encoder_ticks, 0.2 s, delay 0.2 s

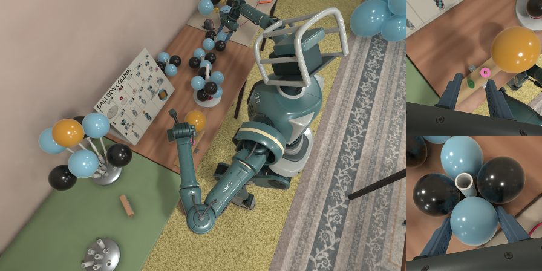R joints 59 57 -50 35 -80 83 -92, 520 -539 38, 24 44 -86, 88 -48 0, 70. L joints 84 81 -77 135 -88 71 4, 363 235 181, 27 -32 -91, -77 -64 0, 39. Torso joints 317. Base. Camera 54 639 1144, 21 -41 -89, -89 -46 0
2714,2694,1481,2445,1141,2998,1006,70,3002,2974,1173,3589,1052,2853,2098,39,317,0,0,2048

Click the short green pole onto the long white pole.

2704,2744,1487,2563,1152,3007,1081,68,3002,2974,1173,3589,1052,2853,2098,39,317,0,0,2048
